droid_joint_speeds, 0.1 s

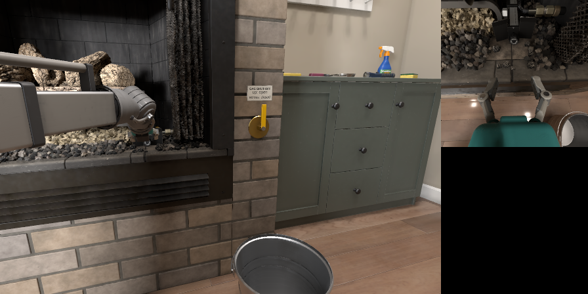R joints -58 123 126 38 -44 -50, 443 780 609, 2 84 -55, 100 0 4, 54. Torso joints 217. Camera 476 50 742, 27 93 -23, 96 -28 0

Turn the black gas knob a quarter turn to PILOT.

[0.09, -0.040, -0.040, 0.12, -0.03, -0.09, 0.01, -0.005]
